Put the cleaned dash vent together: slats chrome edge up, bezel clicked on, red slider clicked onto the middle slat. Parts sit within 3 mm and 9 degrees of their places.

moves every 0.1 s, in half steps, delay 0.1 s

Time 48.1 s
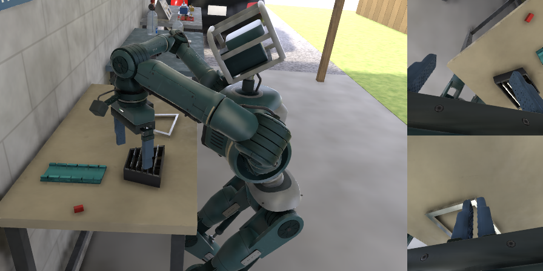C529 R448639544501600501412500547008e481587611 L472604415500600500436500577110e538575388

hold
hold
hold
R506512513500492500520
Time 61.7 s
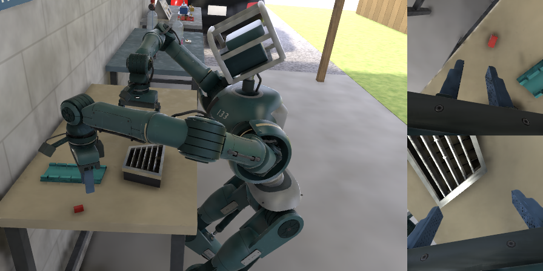C529 R459633507500600500401500515104e470575581 L438639425500600500450501587034e508583399

R469478595502520501500e530514578 L463548512501506503500
R470476594502518501500e531516570 L488550504
R468474593500518500500e532520566 L500542500
R468476593500520500500e532522562 L503530499500500500500
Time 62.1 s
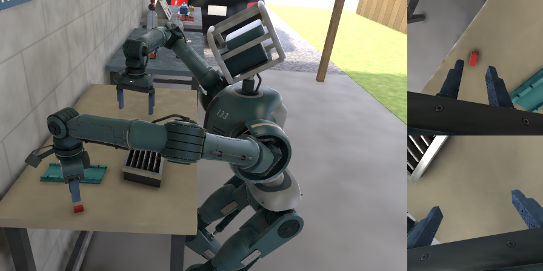C529 R452627530500600500405500531104e479579602 L429651428500600500455500589034e499589403

R468476593500518500500e530522555 L501516498
R470476589502518501500e528520545
R473478582502516501500e524520537 L500500500
R477482570501514498500e521516530
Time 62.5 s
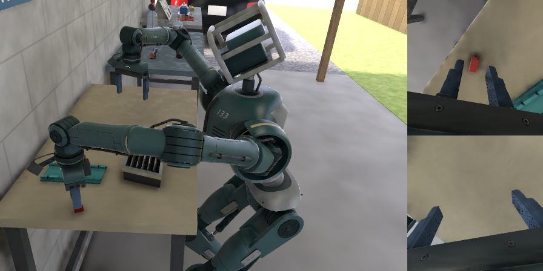C529 R445622549500600500410500544104e485584613 L429654428500600500455500589034e499589402

R480486557500510500500
R484488545
R492494525502502501500
R497498507
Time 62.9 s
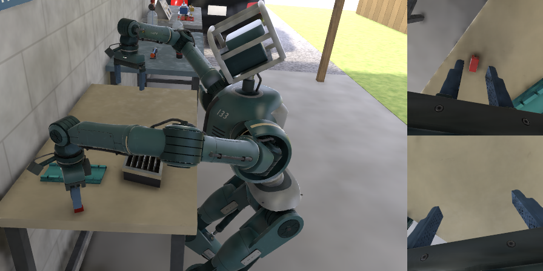C529 R441619561500600499413500549104e488587616 L429654428500600500455500589034e499589402

hold
hold
hold
hold
L501516498
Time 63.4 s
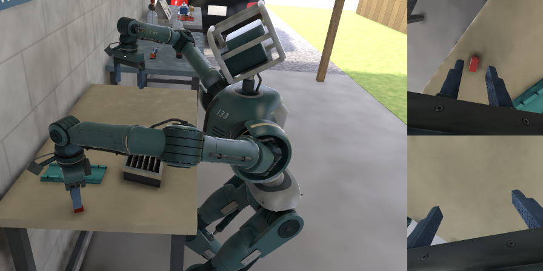C529 R441619561500600500413500549104e487587616 L429654428500600500455500589034e499589402

L501528498
L501530498
L502520501
L502512501499500502500
